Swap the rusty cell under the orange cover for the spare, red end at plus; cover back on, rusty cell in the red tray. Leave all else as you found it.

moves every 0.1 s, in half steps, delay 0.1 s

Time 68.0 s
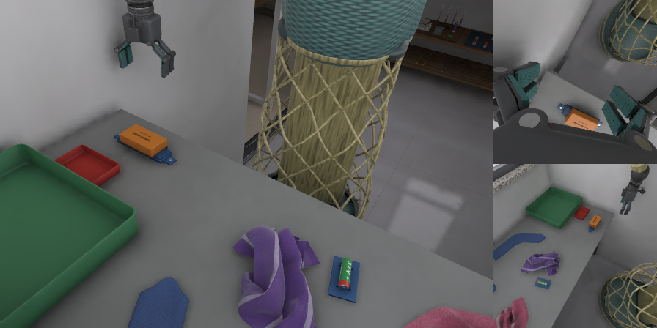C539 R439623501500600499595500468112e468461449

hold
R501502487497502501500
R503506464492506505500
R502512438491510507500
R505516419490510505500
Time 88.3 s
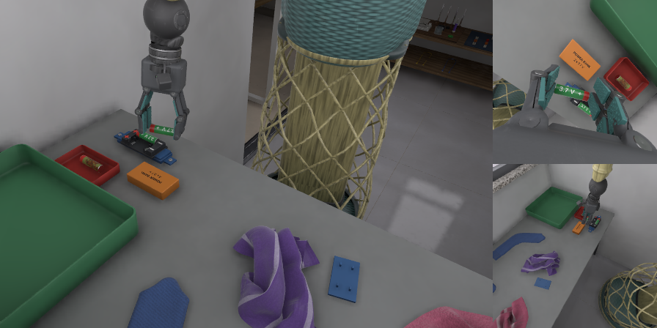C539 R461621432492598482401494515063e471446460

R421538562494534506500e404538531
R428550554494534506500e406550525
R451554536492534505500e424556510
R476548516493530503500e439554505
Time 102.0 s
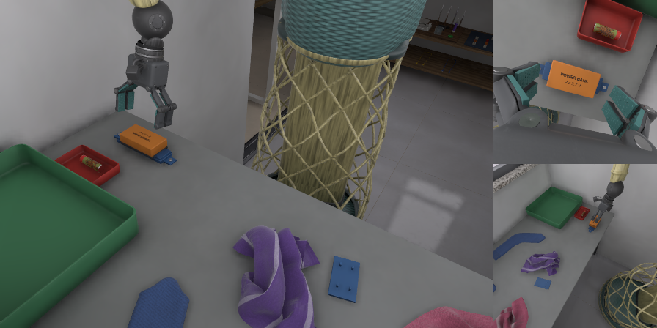C539 R445630456485596476416500554112e431459482

R506470506
R502492501
hold
hold
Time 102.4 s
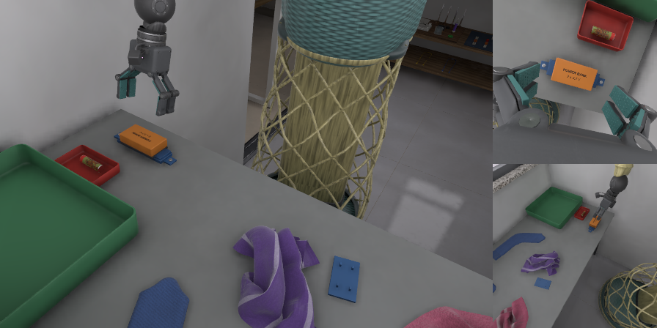C539 R446624457485596476416500554112e437451485

hold
hold
hold
R501500498
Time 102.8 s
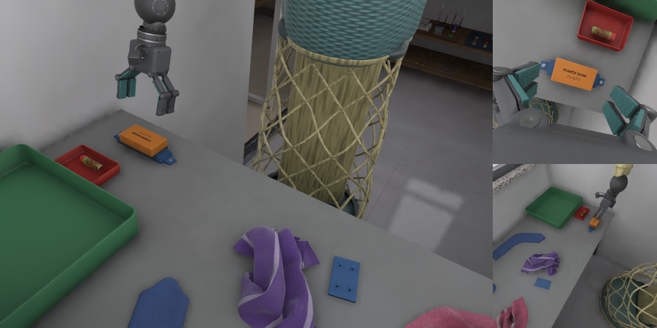C539 R446624457485596476416500554112e437451485

R503498499
hold
hold
R500500500
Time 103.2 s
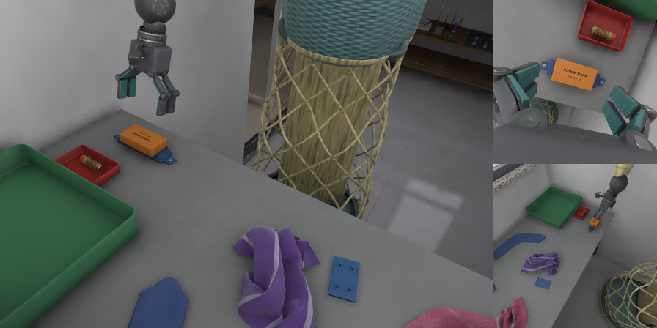C539 R446624457485596476416500554112e437451485

hold
hold
hold
hold
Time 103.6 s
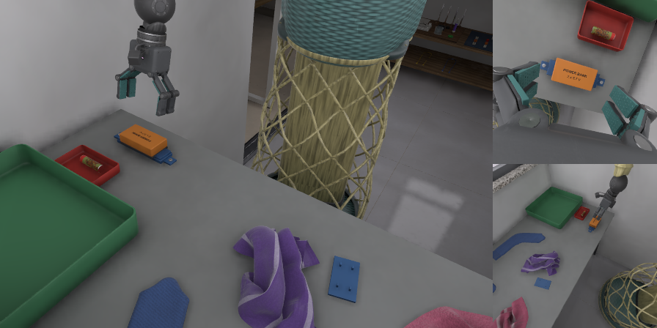C539 R446624457485596476416500554112e437451485

hold
hold
hold
hold
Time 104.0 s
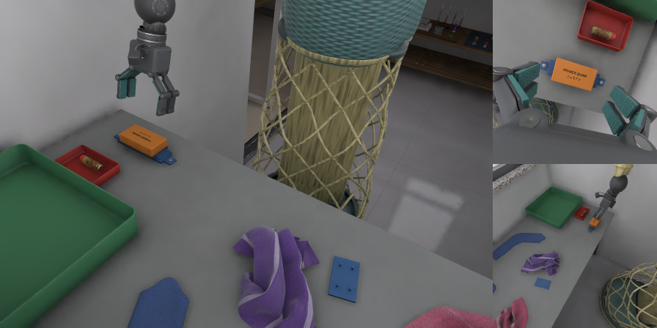C539 R446624457485596476416500554112e437451485

hold
hold
hold
hold
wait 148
done
